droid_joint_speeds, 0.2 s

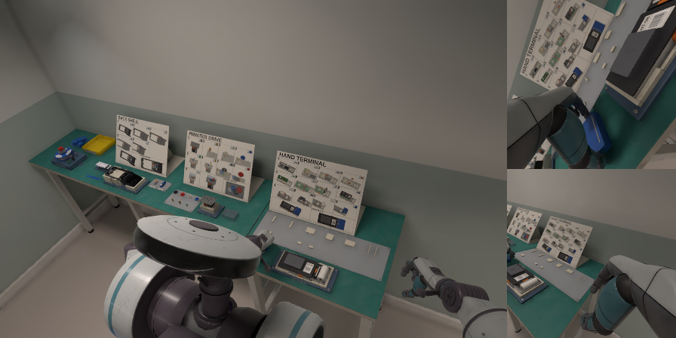R joints 40 98 -39 123 105 -19 5, 554 -377 175, 2 40 -92, 95 26 14, 29, tips 22 24 153, 22 92 155, 8 55 93. L joints 55 48 -60 130 4 -97 44, 567 211 26, 8 47 -88, -99 16 0, 50, tips 22 -10 153, 22 -107 155, 9 -54 92. Torso joints 474. Base. Camera -170 -356 1259, 63 44 -64, 47 -87 -13

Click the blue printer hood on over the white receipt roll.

[0.00, 0.00, 0.00, 0.00, 0.00, 0.00, 0.00, 0.76, 0.000, 0.000, 0.000, 0.000, 0.000, 0.000, 0.000, 0.000, 0.000, 0.00, 0.00, 0.00, 0.00, 0.00, 0.00, 0.00, 0.72, 0.005, -0.081, -0.010, 0.005, 0.077, -0.010, 0.000, 0.005, -0.010, 0.000, 0.000, 0.000, 0.00]
